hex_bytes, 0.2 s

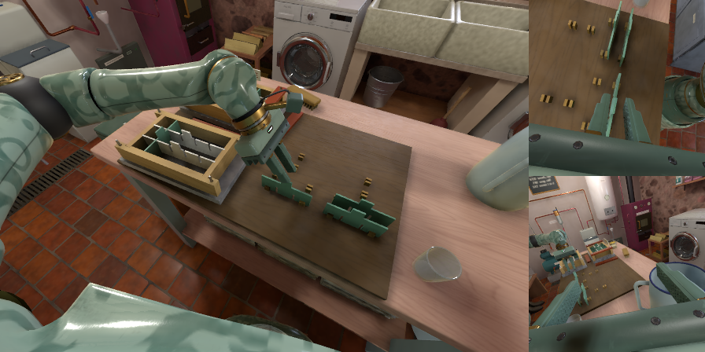R 548 186 149, -65 13 75, 75 0 66, 110. L 47 357 272, 51 82 -27, -47 0 -89, 20. Base. Camera 461, 0 81 59, 100 0 0

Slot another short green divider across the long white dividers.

80080080080080080000079B7FB88F800800800D05800800800
